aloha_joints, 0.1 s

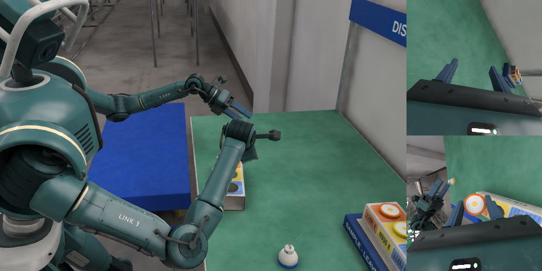R joints 52 15 -44 90 -121 68 53, 565 39 148, 36 68 -64, 9 -71 -70, 48. L joints 39 40 -26 91 -124 55 41, 642 254 132, 75 -37 -55, 5 -79 61, 72. Torso joints 407. Base. Camera 207 -822 704, 22 84 -49, 96 -27 -2
[0.673, 0.695, -0.446, 1.587, -2.171, 0.954, 0.712, 0.66, 0.902, 0.264, -0.760, 1.571, -2.117, 1.189, 0.923, 0.44, 0.407, 0.000, 0.000, 0.000]

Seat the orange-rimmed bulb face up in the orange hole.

[0.707, 0.767, -0.497, 1.546, -2.249, 1.011, 0.637, 0.66, 0.949, 0.275, -0.874, 1.665, -2.218, 1.236, 0.833, 0.37, 0.407, 0.000, 0.000, 0.000]
